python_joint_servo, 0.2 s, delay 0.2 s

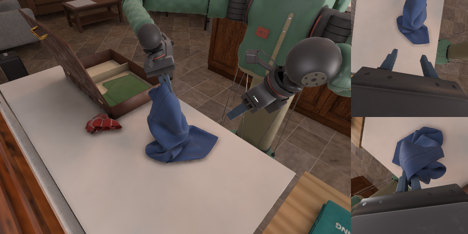R joints 94 52 -93 116 105 -69 16, 683 -124 254, -5 41 -91, 71 -62 -32, 9. L joints 96 58 -84 111 115 -74 -42, 719 204 375, 0 -51 -86, -100 6 -4, 61. Torso joints 685. Base. Camera 1146 394 736, -52 -53 -67, -72 69 1
right.servo_j([1.637, 0.902, -1.619, 2.032, 1.837, -1.198, 0.274])
right.gripper.move(0.009)
left.servo_j([1.684, 1.018, -1.466, 1.936, 2.015, -1.298, -0.731])
left.gripper.move(0.061)
torso.move(0.685)
base.move(0.000, 0.000, 0.000)

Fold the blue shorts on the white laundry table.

right.servo_j([1.714, 0.852, -1.581, 2.012, 1.853, -1.304, 0.151])
right.gripper.move(0.006)
left.servo_j([1.640, 1.034, -1.458, 1.950, 2.025, -1.237, -0.757])
